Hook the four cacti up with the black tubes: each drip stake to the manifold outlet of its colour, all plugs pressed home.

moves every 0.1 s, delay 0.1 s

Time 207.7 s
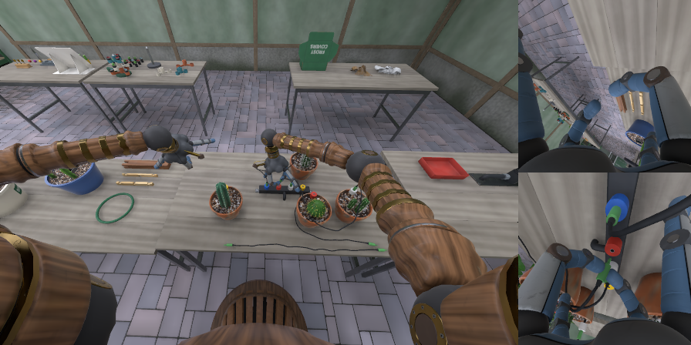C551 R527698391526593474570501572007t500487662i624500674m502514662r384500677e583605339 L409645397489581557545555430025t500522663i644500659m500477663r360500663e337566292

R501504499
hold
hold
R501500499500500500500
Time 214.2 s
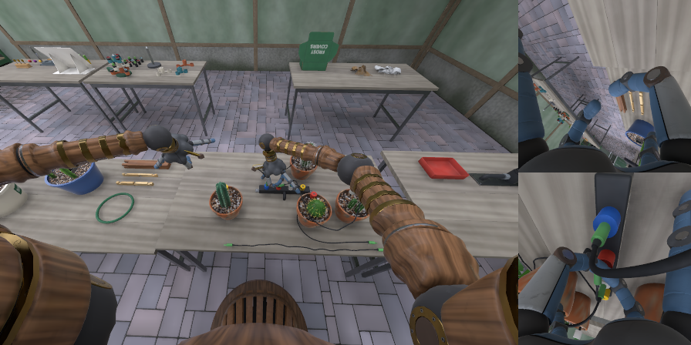C551 R526704393527593474569500572000t500494661i632500669m499506661r365500666e577607340 L409645398489581557545555430025t500522663i644500659m500477663r360500663e337566292

R500504498t500511490i493500505m500481483r508500505
R501504499t500507493i492500505m500487488r508500505
R501504499t500503496i491500505m500493493r508500505
R501505498t500498499i494500504m501500498r509500505
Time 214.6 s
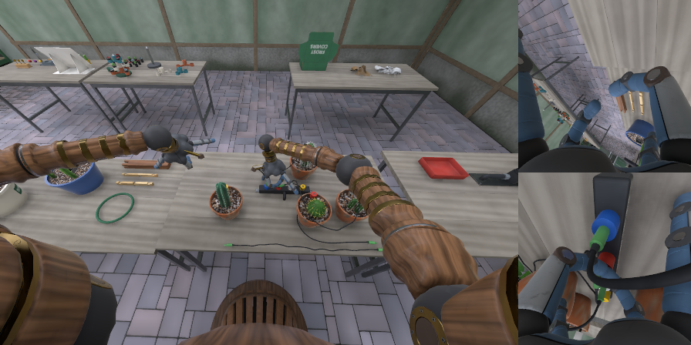C551 R526705393527593474570500572000t500493661i624500674m499506661r374500672e576608340 L409645398489581557545555430025t500522663i644500659m500477663r360500663e337567293

Rt500497501i505500497m501502501r505500503
Rt500497502i513500492r498500499
R501501499t500503499i515500490m501494496r494500496
R501499499t500510493i510500493m501484487r493500495
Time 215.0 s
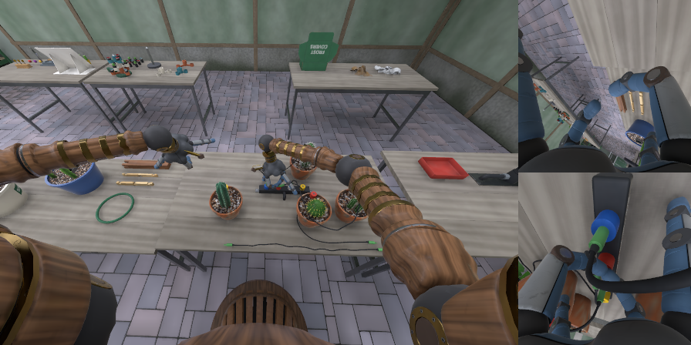C551 R525705393527593474570500572000t500492659i627500672m499507660r378500675e576608340 L409645398489581557545555430025t500522663i644500659m500477663r360500663e337567293

R501498499t500516487i502500498m501476478r497500498
Ri495500503m500477479r503500502
Rt500515488i492500505m500477480r507500504
Rt500515488i492500505r505500503
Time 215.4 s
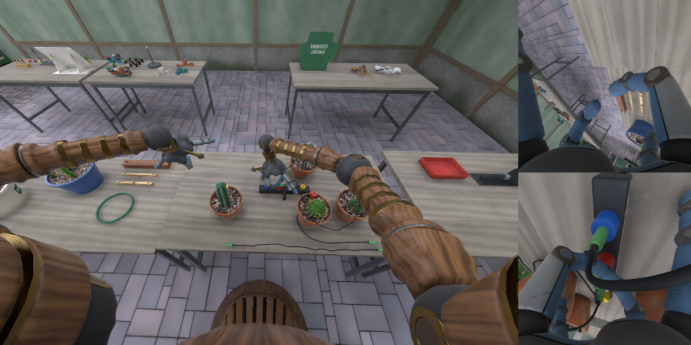C551 R525705393527593474570500572000t500493659i630500670m500506659r376500673e576608339 L409645398489581557545555430025t500522663i644500659m500477663r360500663e337566292

Ri493500504r503500501
Ri495500503m500476479r502500501
Rt500516487i496500502r502500501
Rt500515488i496500502m500477479r504500501
